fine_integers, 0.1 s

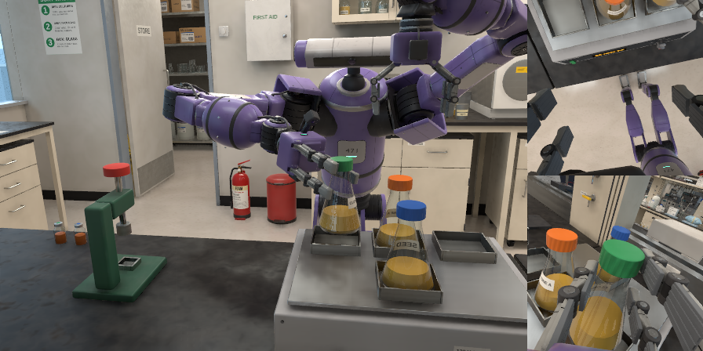R 676 -28 1147, 76 62 -18, 64 -77 8, 44. L 549 116 1249, 0 0 -100, 0 -100 0, 128. Camera 1524 -11 1390, -94 -19 -27, -18 98 -3
67609,-2793,114662,-20017,-7989,-17212,4416,54870,11610,124925,-31414,3,9,12798

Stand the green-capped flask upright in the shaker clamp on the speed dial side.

67569,-2596,114362,-20012,-7985,-17224,3550,54853,11624,124933,-31417,-1,7,12798
